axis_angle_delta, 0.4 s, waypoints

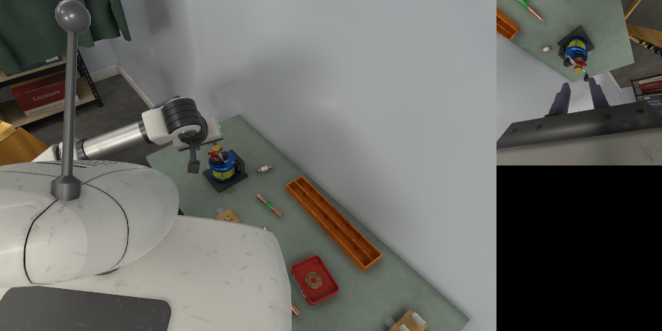R 603 1 262, 55 1 -83, -29 94 -18, 35. Camera 28 -186 826, 67 8 -74, 11 -99 -1

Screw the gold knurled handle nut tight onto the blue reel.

done
